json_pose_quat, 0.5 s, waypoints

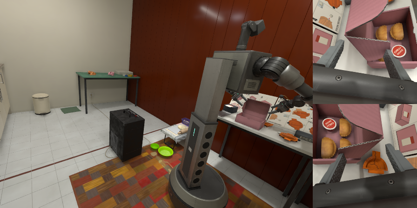R 563 -28 188, -3 74 -67, 76 45 46, 80. L 465 182 185, 54 -63 -55, -83 -31 -46, 80. Base. Camera -814 -879 514, 29 90 -31, 96 -26 12
{"right": {"position": [0.563, -0.028, 0.188], "rotation": [0.185, -0.379, -0.831, -0.364], "gripper": 0.080}, "left": {"position": [0.465, 0.182, 0.185], "rotation": [0.065, 0.658, -0.585, 0.470], "gripper": 0.080}, "base": [0.000, 0.000, 0.000]}

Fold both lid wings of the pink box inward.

{"right": {"position": [0.559, -0.012, 0.188], "rotation": [0.226, -0.286, -0.866, -0.342]}, "left": {"position": [0.475, 0.169, 0.185], "rotation": [0.119, 0.589, -0.653, 0.461]}}
